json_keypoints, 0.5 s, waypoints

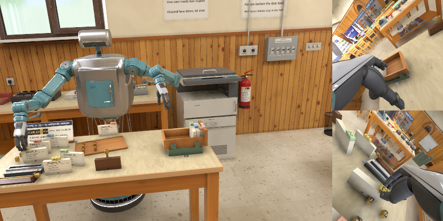R 657 -245 90, 0 1 -100, 96 27 1, 13, tips 15 32 124, 21 59 126, 4 60 125. L 345 470 220, 0 0 -100, -85 -52 0, 96, tips 15 12 123, 21 -106 124, 4 -106 125. Base. Camera 1768 650 631, -95 -11 -30, -10 99 -5
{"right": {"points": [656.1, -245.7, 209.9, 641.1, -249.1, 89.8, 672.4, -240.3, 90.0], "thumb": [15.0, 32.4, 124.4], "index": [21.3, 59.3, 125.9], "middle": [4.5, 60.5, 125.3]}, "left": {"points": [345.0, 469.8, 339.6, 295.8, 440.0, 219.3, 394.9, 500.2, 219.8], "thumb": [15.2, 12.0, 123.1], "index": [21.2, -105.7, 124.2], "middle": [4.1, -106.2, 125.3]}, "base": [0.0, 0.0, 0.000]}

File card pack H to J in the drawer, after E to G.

{"right": {"points": [655.7, -245.4, 258.5, 646.4, -247.2, 138.5, 666.1, -241.7, 138.6], "thumb": [17.1, 53.3, 116.8], "index": [20.2, 44.7, 120.1], "middle": [4.4, 53.5, 122.4]}, "base": [0.0, 0.2, 0.000]}
